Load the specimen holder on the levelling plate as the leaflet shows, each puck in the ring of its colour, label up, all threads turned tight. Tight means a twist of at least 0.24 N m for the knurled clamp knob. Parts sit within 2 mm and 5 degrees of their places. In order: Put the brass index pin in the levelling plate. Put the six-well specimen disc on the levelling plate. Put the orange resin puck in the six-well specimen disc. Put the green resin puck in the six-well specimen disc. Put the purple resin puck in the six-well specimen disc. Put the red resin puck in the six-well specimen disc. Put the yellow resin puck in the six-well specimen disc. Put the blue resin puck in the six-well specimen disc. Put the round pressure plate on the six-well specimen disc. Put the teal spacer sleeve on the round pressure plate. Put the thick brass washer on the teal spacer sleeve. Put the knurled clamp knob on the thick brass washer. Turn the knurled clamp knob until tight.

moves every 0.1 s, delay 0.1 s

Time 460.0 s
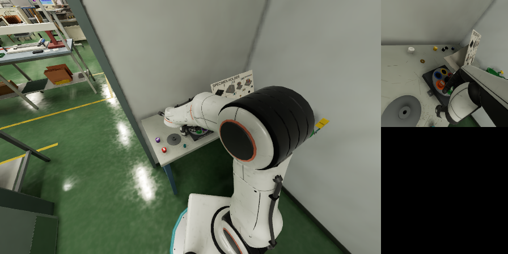C548 R496661385498600502557499582022t521536677i522597678m509561605r486557593l470556584e527535285 E506548

R454500485500483503500
R453500489500482503500
R453500494500482503500
R453500498500483503500
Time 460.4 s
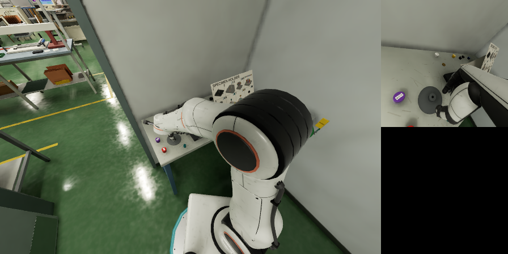C548 R475661380495600502533499594022t521536677i522597678m509562605r486557593l470556584e525534282 E506548

R453500501500484503500
R455500502500484503500
R461501503500486503500
R469503502500489503500
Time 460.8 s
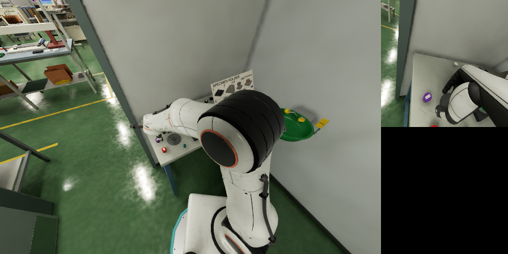C548 R455662380493600501509500600022t521536677i522597678m509562605r486557593l470556584e519536284 E506548

R481505501500493503500
R491506501
R497504501
hold
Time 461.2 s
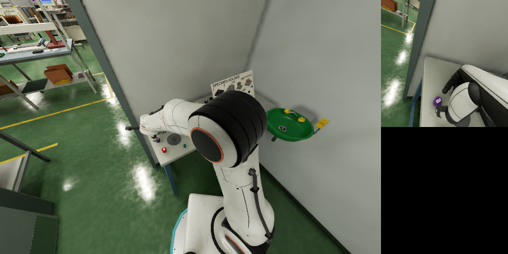C548 R447664380491600500501501600022t521536677i522597678m509562605r486557593l470556584e516538287 E506548

hold
hold
hold
R501505500500499500500
R501511500
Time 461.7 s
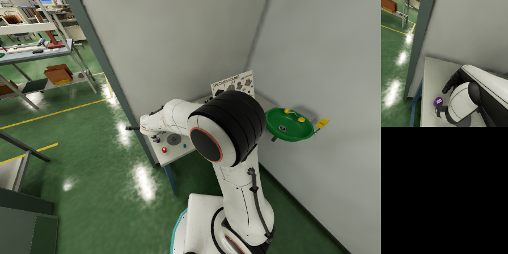C548 R447665381490599500500500600022t521536677i522597678m509562605r486557593l470556584e516539288 E506548

R502513500
R501511499
R501509499
R501507499
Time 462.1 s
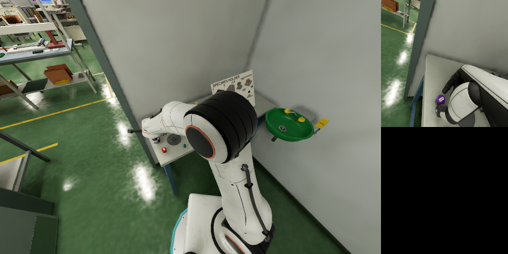C548 R447670381490600499500501600022t521536677i522597678m509562605r486557593l470556584e514540290 E506548

R501504500
hold
hold
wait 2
Rt500503500i499498500
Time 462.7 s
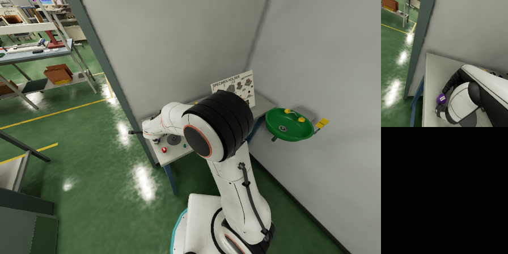C548 R447672381490600499500501600022t521536677i522597678m509562605r486557593l470556584e513541291 E506548

Rt500505500i499496500
Rt500505500i500496500
R501499499t500505500i500495500
Rt500504500i500495500
Rt500504500i500495500
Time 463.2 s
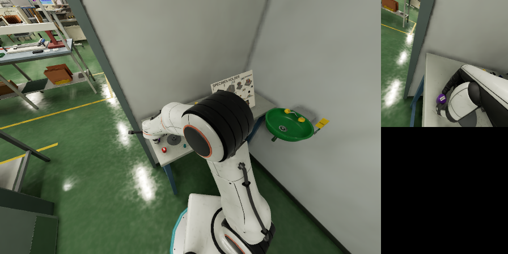C548 R447672381490600499500500600015t521541677i521593678m509562605r486557593l470556584e513541291 E506548

Rt500501500i500498500
Rt500503499i500496499m500500499
Rt501507498i501493498m500500496r500501497l500500497
Rt501510497i502490497m500499495r500500496l501500496
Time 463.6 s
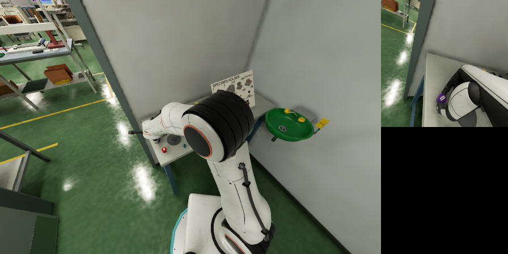C548 R447672381490600500500500600012t521543677i521591678m509562605r486557593l470556584e513541291 E506548

Rm500500495r500500496l501501496
Ri501490498m500500495r500500496l501501496
Rt501510498m500500496r500500496
Rm500500496r500501496l500501497
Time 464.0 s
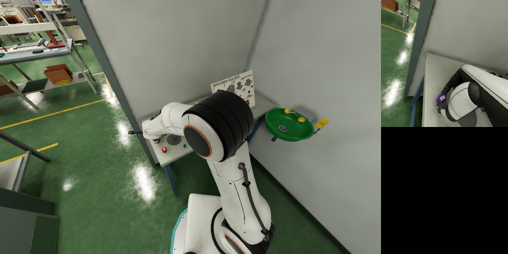C548 R447672381490600499500500600011t521544676i522590678m509562598r486557588l470557579e513541291 E506548

Rm500500496r500501496l500501497
R501497499m500500496r499501496l500501497
R501489499m500500496r499501496l500501497
R501479499m500501496l500501497
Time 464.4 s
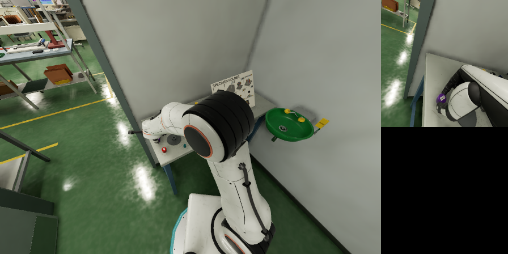C548 R447671381490600499500500600011t521544677i522590678m510562593r486558583l470558575e513541291 E506548

R502465499r500502498l500501498
R504455500
R513452503500498500500m500501499r500502498
R524458506500497500500
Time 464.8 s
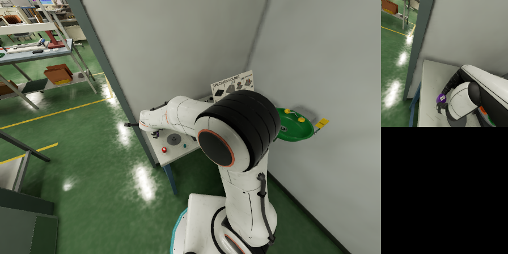C548 R448655381490599500499500600011t521544677i522590678m510563590r486560580l469559573e519537285 E506548

R537470509500496500500
R546483511500494500500
R551492513500494500500
R551497514500494500500
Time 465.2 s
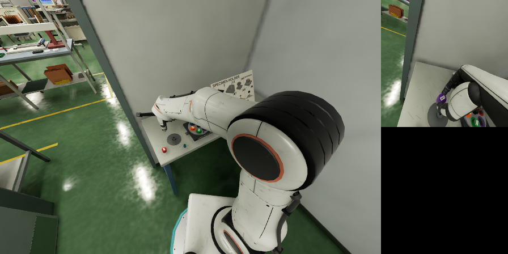C548 R468644386490599500491499600011t521544677i521590678m510564589r486560579l469559572e532532277 E506548

R548499513500494500500
R546499512500495499500
R544499511500495499500
R544499511500495500500
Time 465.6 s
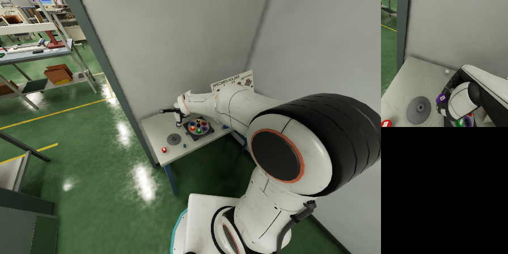C548 R486644391490599499484500599011t521544677i521590678m510564589r486560579l469559572e536531276 E506548

R544499511500495500500
R544499511501495499500
R545500511501494499500
R547502511500494499500
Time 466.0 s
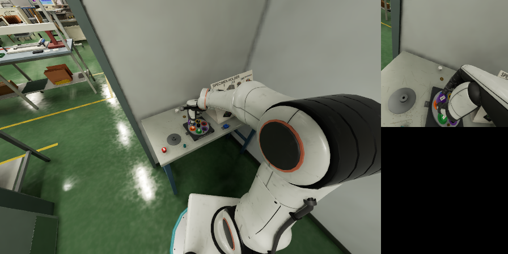C548 R505644396490600498476500597011t521544677i521590678m510564589r486560579l469559572e539531277 E506548

R549506512500494500500
R544517512501495500500
R536528509501496499500
R521533505
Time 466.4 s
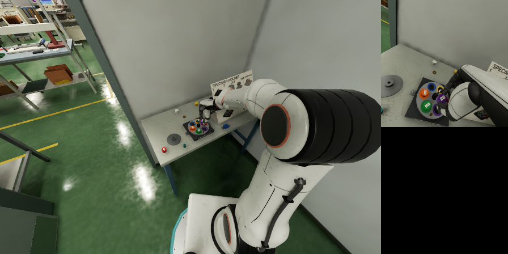C548 R524650401490599497468499595011t521544677i521590678m510564589r486560579l469559572e543533283 E506548

R508531502500499499500
R502524499
R501515498
R500506498
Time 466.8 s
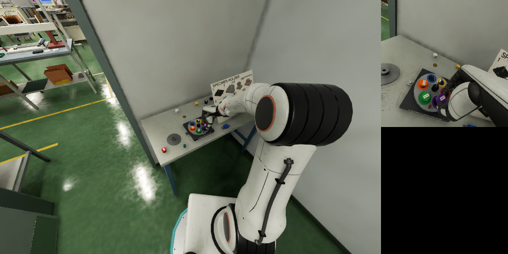C548 R528663402491599496466500594011t521544677i521590678m510564589r486560579l469559572e545536293 E506548

R500501499
R500499499
hold
hold
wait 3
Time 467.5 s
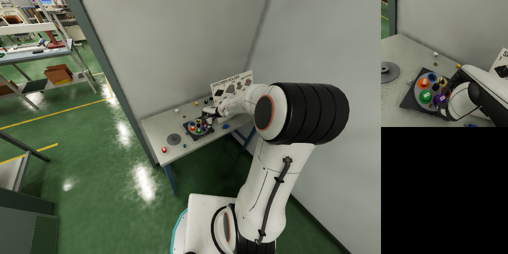C548 R528663402491600497466500594011t521544677i521590678m510564589r486560579l469559572e545536293 E506548

hold
R499499499
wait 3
R500501499
R500503500
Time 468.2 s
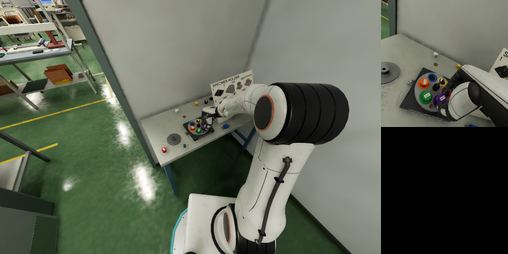C548 R528663402491600497466500594011t521544677i521590678m510564589r486560579l469559572e545536293 E506548

R500504500
R501504499
R501504498
R500503499
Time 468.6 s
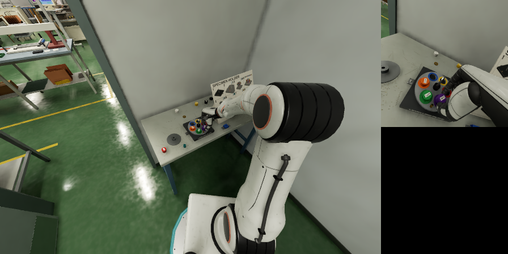C548 R528666402491600497466500594011t521544677i522590678m510564589r486560579l469559572e545537295 E506548

R500502499
hold
R500499499
hold
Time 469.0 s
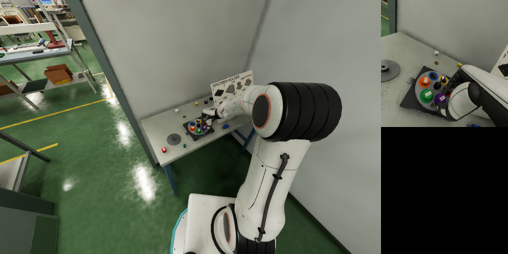C548 R528666402491600497466500594011t521544677i522590678m510564589r486560579l469559572e545537295 E506548

hold
R500500499
R500501499
hold
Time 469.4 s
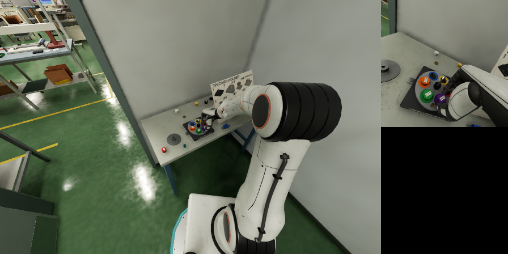C548 R528667402491600497466500594011t521544677i522590678m510564589r486560579l469559572e545537295 E506548

R500500499
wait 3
Rt501505499i501495499
Rt500499500i500499500
Ri500501500
R501499499t500499500i500502500
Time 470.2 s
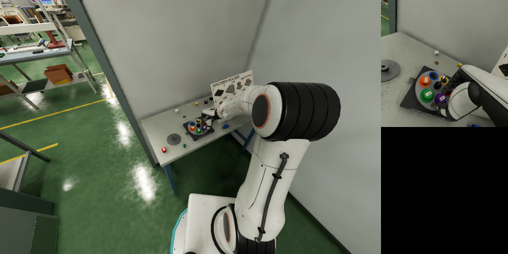C548 R528667402491600497466500594013t521543677i522590679m510564589r486560579l469559572e545537296 E506548

Rt500498500i500502500
Rt500497500i499503500
Rt500494500i499506500m500498504r500500504l501498504
Ri500505500m500496506r500498505l500498504
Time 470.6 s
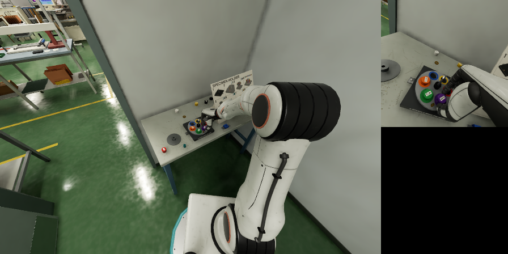C548 R528667402491600497466500594016t521540677i521593679m510564589r486560579l469559572e545537296 E506548

Rm499500508r500496506l501498508
Ri500500499m499500505r500498507l501498506
Rm500500503l500500504
Rm500500503r500500506l500500502
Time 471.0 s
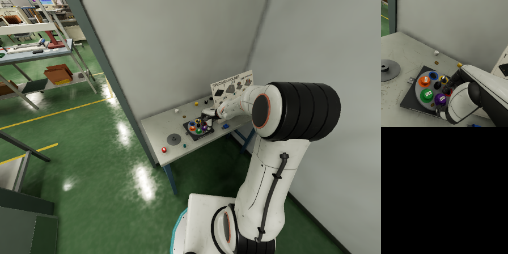C548 R528667402491600497466500594022t521536677i521598678m509562597r486557587l469556580e545537296 E506548

Rm500500503r500500503l500500503
Rm500500503r500500503l501500502
R500493499i500499500m500500503r500500502l501500502
R500484499m500500503l501499501
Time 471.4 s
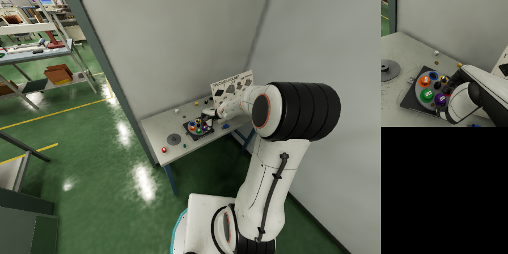C548 R528667402491600497466500594022t521536677i521598678m509561600r486557592l469556583e545537296 E506548

R499471497m499500503
R496458493m499501503
R488455486
R478463475500501499500m500501502
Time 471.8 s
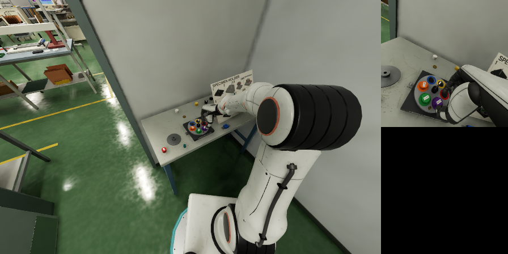C548 R526653401491600498467499594022t521536677i521597678m509561604r486557594l470555584e544533283 E506548

R468477466500503499500
R464488462500503498500
R463496462500502498500
R464499466500502499500
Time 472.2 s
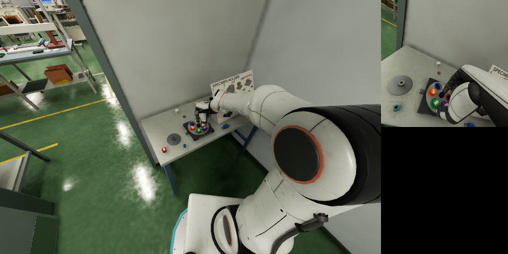C548 R515644389493600499470499595022t521536677i521597678m509561605r486557594l470555584e542530270 E506548

R465500470499503499500
R465499474499503499500
R465499477499502499500
R464500480499502499500
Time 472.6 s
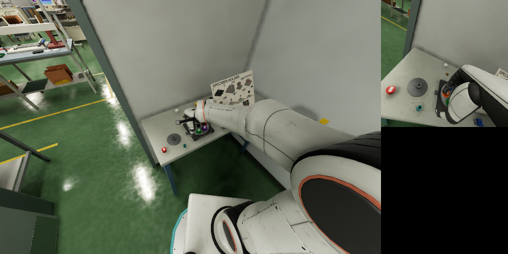C548 R499644375495600500474499597022t521536677i521597678m509561605r486557594l470555584e543529259 E506548

R460500481500503499500
R458500483500503499500
R453502483500503499500
R452507484499503499500
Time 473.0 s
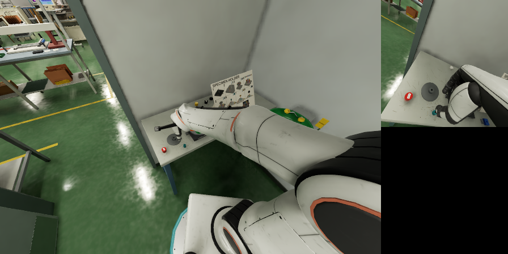C548 R481644367498600500478499598022t521536677i521597678m509561605r486557594l470555584e543529260 E506548

R457519486500502500500
R466531489500502500500
R480536493
R492534497
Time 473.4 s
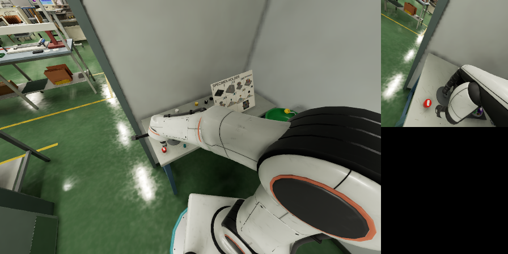C548 R462652362500600501482499598022t521536677i521597678m509561605r486557594l470555584e534530268 E506548

R500526499
R502517500
R503508500
hold
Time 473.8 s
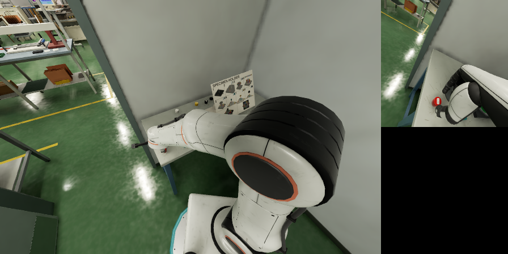C548 R460664361500600500482500598022t521536677i521597678m509561605r486557594l470555584e527532274 E506548

hold
hold
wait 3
R502499500
hold
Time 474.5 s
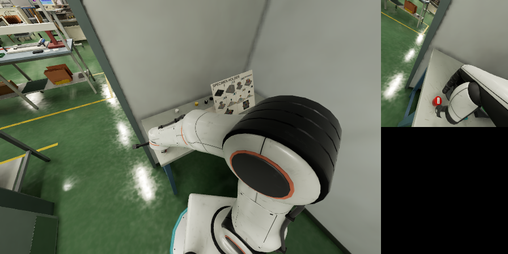C548 R460664361500600500482500598022t521536677i521597678m509561605r486557594l470555584e527532275 E506548

hold
hold
R501505500
R501511500
R501513500
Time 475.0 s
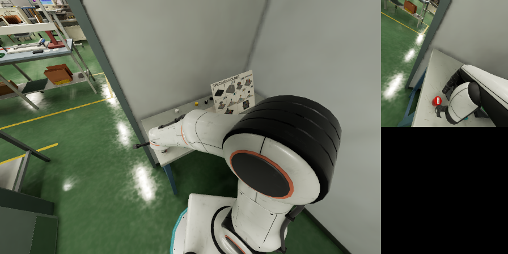C548 R460665361499600500482500598022t521536677i521597678m509561605r486557594l470555584e527532275 E506548

R501511500
R501510500
R501507500500501500500
R501503499
